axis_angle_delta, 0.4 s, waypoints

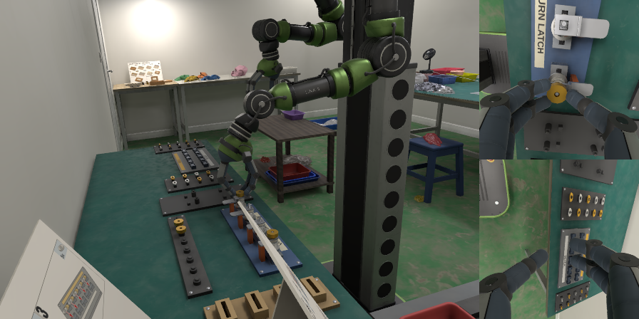R 224 -198 249, 47 7 -88, 87 12 48, 26, tips 0 -22 145, 12 21 147, -12 21 147. L 434 163 70, -2 0 -100, 100 -3 -2, 17, tips 0 17 145, 12 -18 146, -12 -16 146. Base. Camera 707 1006 450, -30 -90 -31, -94 33 -6

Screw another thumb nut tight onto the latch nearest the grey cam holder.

right position: 0.0 0.0 0.0; gripper: 2.6; index: 0.0 0.0 0.0; middle: 0.0 0.0 0.0
left position: -0.1 0.1 0.0; rotation: 0.00 0.01 1.00 44.3; gripper: 2.4; thumb: 0.0 0.2 0.0; index: 0.0 -0.4 0.0; middle: 0.0 -0.3 0.0
base: 0.0 0.0 0.0
